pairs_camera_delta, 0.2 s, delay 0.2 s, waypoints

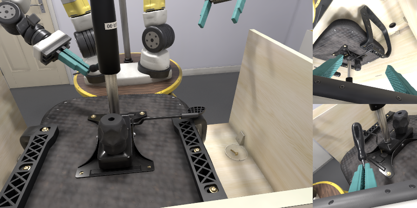R -222 -108 665, 81 57 9, -39 66 -65, 5. L 201 -275 699, -34 92 -17, 70 13 -70, 110. Camera 645, -2 -83 -56

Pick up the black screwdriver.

R: position x=+46 y=-21 z=+20 rotation rx=-2.8 ry=-9.0 rz=-12.2 grip=-5 | L: position x=+0 y=+0 z=+0
